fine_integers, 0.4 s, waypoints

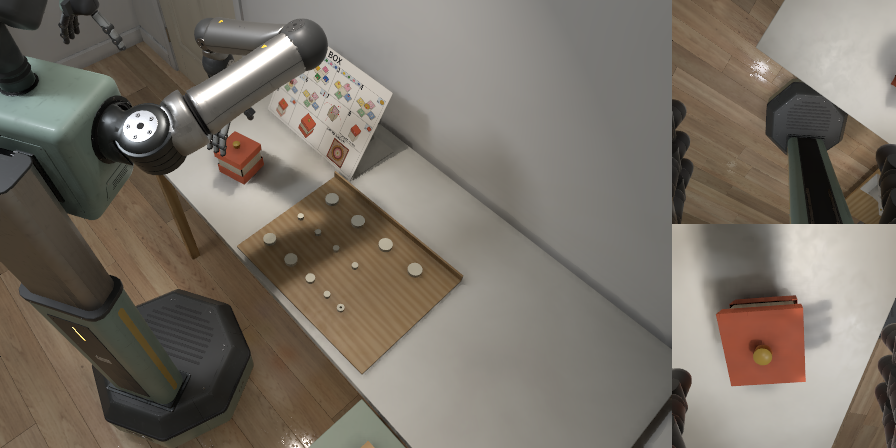R 425 -190 198, 0 -1 -100, -97 25 0, 126, tips 0 -76 144, 23 74 146, 0 74 146, -23 74 146. L 449 183 396, 0 0 -100, 0 -100 0, 126, tips 0 76 145, 23 -74 147, 0 -74 147, -23 -74 147. Base. Camera -494 -779 1252, 55 17 -82, 31 -95 1
42545,-19026,19784,19187,-24804,54,12610,0,-7603,14442,2303,7374,14647,0,7398,14642,-2303,7432,14645,44893,18311,39609,31415,5,-45,12610,0,7574,14486,2303,-7407,14654,0,-7407,14654,-2303,-7407,14654,0,0,0

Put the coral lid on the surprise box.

done
